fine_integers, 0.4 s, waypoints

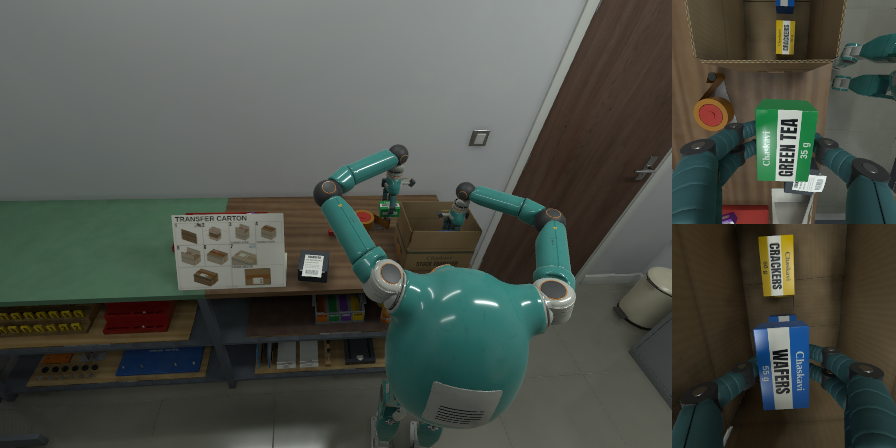R 503 -69 133, -1 1 -100, 99 16 -1, 42, tips 0 -30 145, 12 29 147, -12 29 146. L 451 212 292, 0 0 -100, -99 -14 1, 47, tips 0 32 146, 12 -31 146, -12 -31 146. Base. Camera -642 327 1135, 75 6 -66, 12 -99 4
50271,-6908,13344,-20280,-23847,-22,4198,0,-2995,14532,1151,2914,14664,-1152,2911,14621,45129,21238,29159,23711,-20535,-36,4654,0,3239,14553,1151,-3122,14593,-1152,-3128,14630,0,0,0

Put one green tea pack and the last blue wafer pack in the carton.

50211,-6881,7705,-20263,-23845,-28,2698,0,-1886,14231,1152,2048,14460,-1151,2076,14420,45135,21254,29097,23708,-20528,-55,3172,0,2194,14338,1152,-2244,14452,-1152,-2194,14449,-1,16,1
